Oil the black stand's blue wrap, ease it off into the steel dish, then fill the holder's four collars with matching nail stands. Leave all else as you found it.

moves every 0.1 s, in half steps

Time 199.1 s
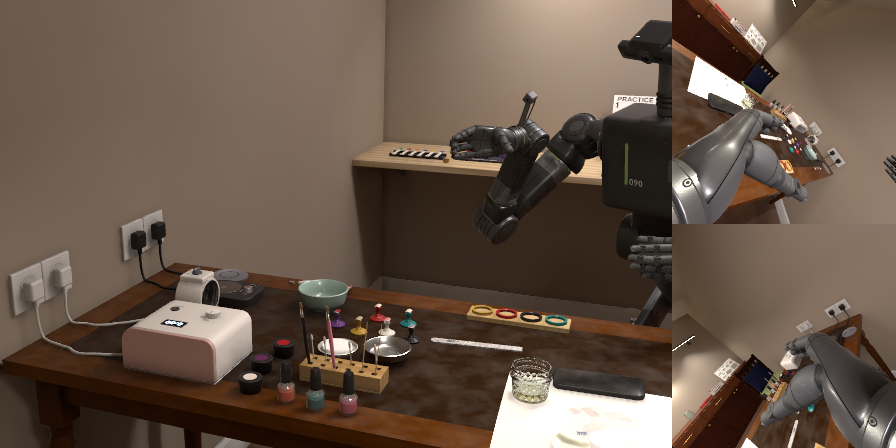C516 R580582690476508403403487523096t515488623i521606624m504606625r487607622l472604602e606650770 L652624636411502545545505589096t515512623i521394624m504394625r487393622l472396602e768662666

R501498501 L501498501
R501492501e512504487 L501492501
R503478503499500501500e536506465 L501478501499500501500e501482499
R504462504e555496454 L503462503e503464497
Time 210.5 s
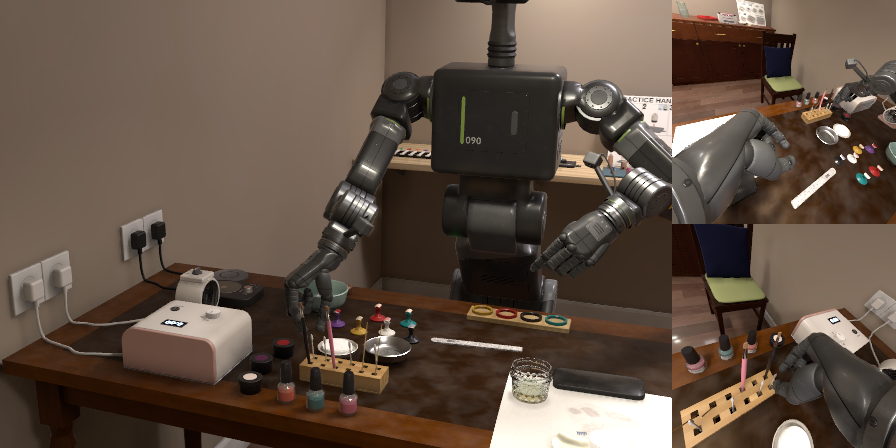C516 R488646582509595471405500469005t515532625i515561625m506543574r490540566l479539559e506616682 L589618590439571535550500586005t515468625i515439626m506457575r490460566l479461560e688608644

R502526496
R503514497
hold
R499496501
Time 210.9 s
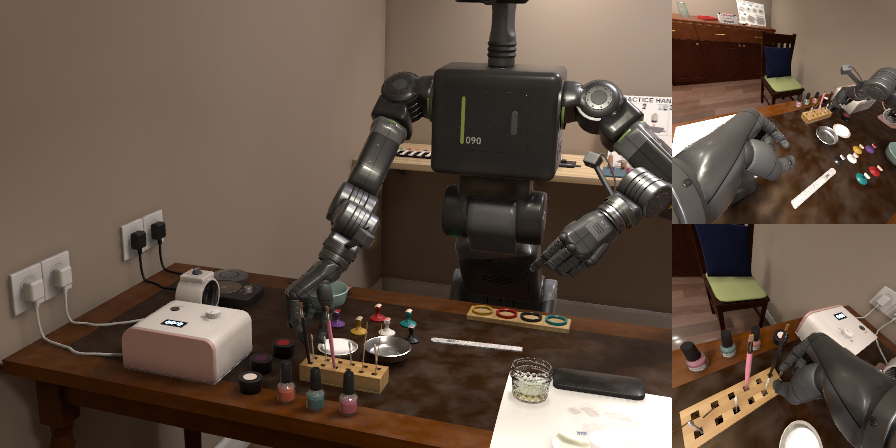C516 R488650581509595471405500469005t515532625i515561625m506543574r490540566l479539559e507617682 L589618590439571535550500586005t515468625i515439626m506457575r490460566l479461560e688608644

hold
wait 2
R496498501t500506500i500496501
R494498500
Ri500495500
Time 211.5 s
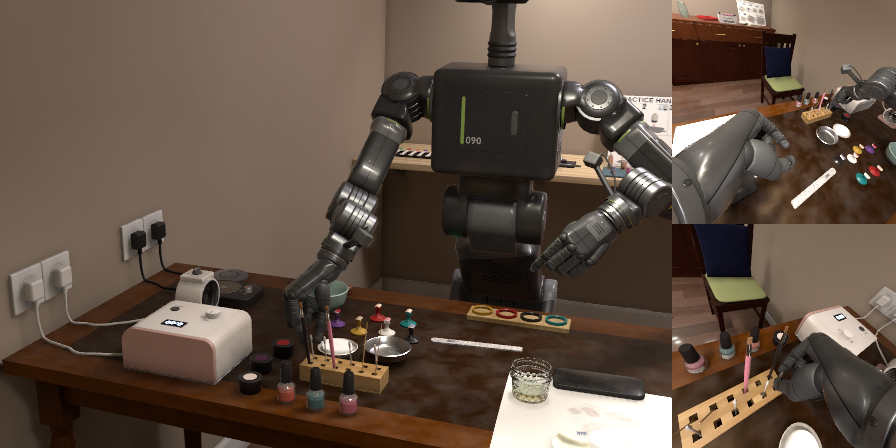C516 R487650580509595471405500469000t515537625i516558626m506543574r490540566l479539559e507616681 L589618590439571535550500586005t515468625i515439626m506457575r490460566l479461560e688608644

Rt501505499i501494498m500500499
Rt500501500i500498500m500501500
hold
Rm500500501
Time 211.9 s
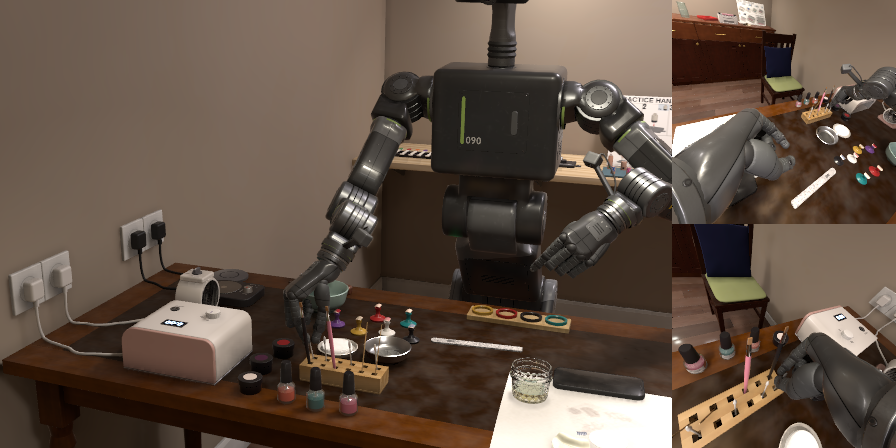C516 R487650580509595471405500469000t515538625i516556626m506544574r490540566l479539559e507616681 L589618590439571535550500586005t515468625i515439626m506457575r490460566l479461560e688608644

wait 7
Rt500496500i500504500
Rt500494500i499506499
hold
hold
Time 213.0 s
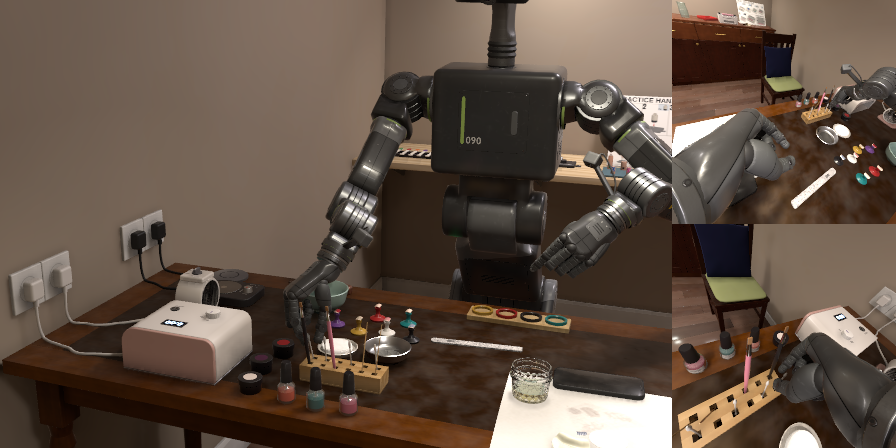C516 R487650580509595471405500469003t515534625i516560625m506544575r490540566l479539559e507616681 L589618590439571535550500586005t515468625i515439626m506457575r490460566l479461560e688608644

hold
hold
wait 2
R498478510
R498460515
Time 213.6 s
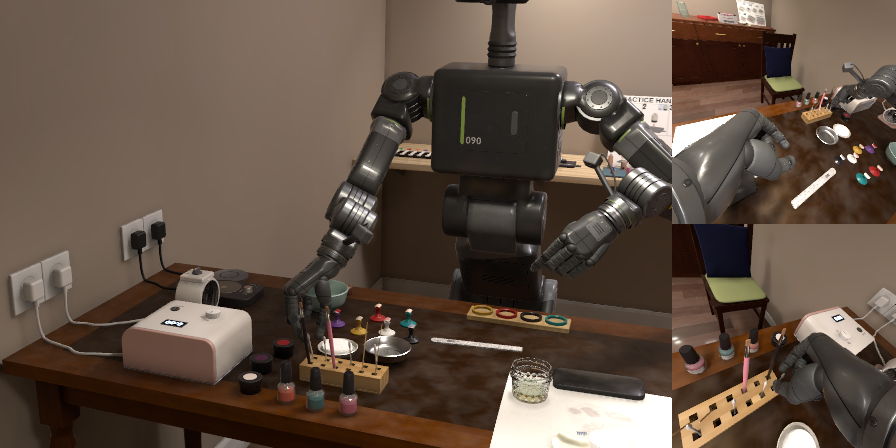C516 R487647581509595470405500469005t515533625i515561625m506544575r490540566l479539559e507617682 L589618590439571535550500586005t515468625i515439626m506457575r490460566l479461560e688608644

R499452517
R499456514501500499500
R498474510
R498490504
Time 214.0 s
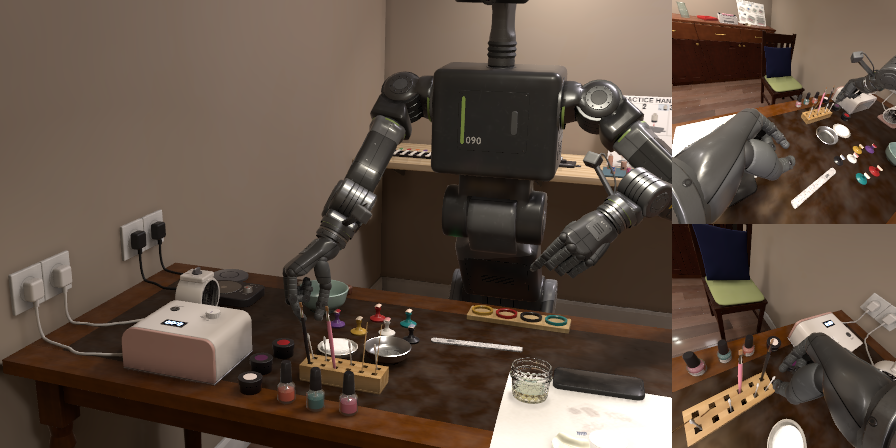C516 R487640584510595471405500469005t515533625i515561625m506544575r490540566l479539559e505616682 L589618590439571535550500586005t515468625i515439626m506457575r490460566l479461560e688608644

hold
hold
R496512504493500498500
R493526507486500496500
R493532504486500496500e494518527
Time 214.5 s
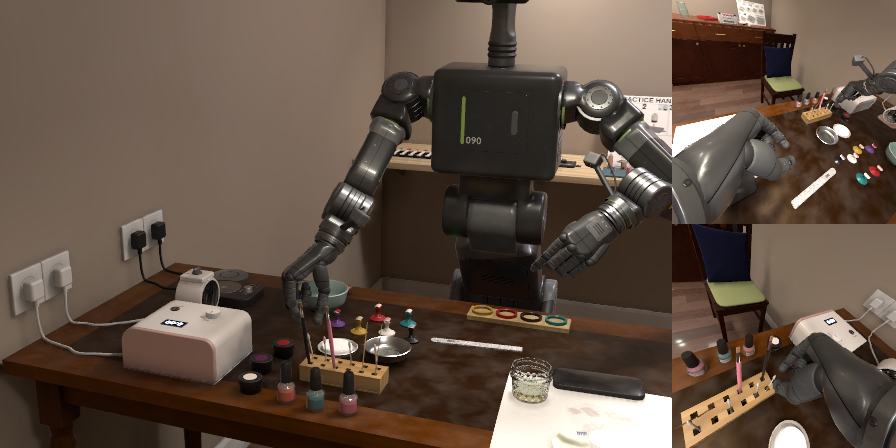C516 R486643584511594467405500469005t515533625i515561625m506544575r490540566l479539559e505618685 L589618590439571535550500586005t515468625i515439626m506457575r490460566l479461560e688608644

R497528497490500498500
R499526493
R502522493
R502512496
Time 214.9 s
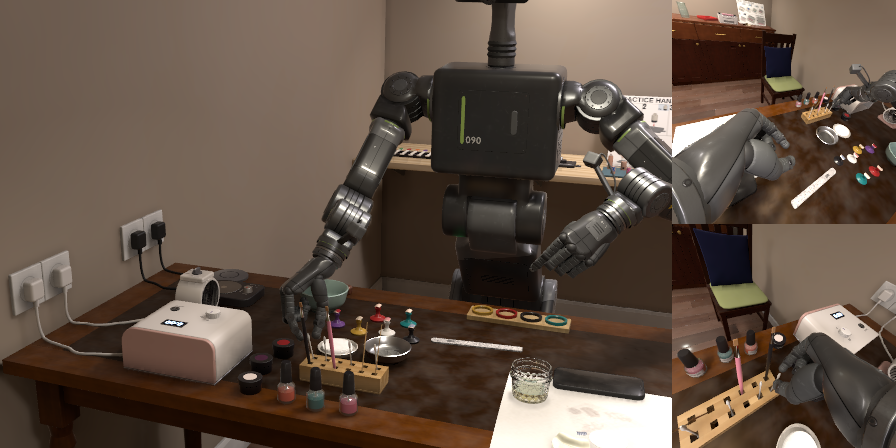C516 R486649582512592463405500469005t515533625i515561625m506544575r490540566l479539559e505619686 L589618590439571535550500586005t515468625i515439626m506457575r490460566l479461560e688608644

hold
hold
hold
Rt500506500i500496501
R501496501
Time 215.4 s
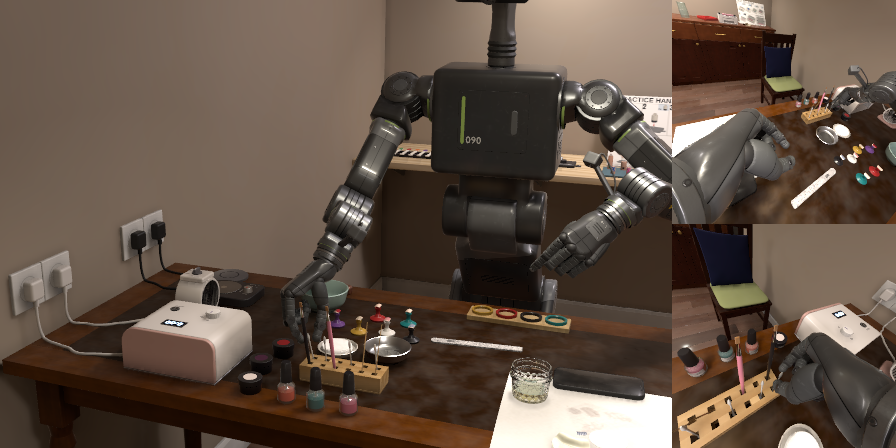C516 R486650582512592463405500469004t515533625i515561626m506544575r490540566l479539559e505619686 L589618590439571535550500586005t515468625i515439626m506457575r490460566l479461560e688608644

Ri501495500
R501496501t501505499i501494498m500500499
Rt500501500i500498500m499500500
Ri500499500m499500500
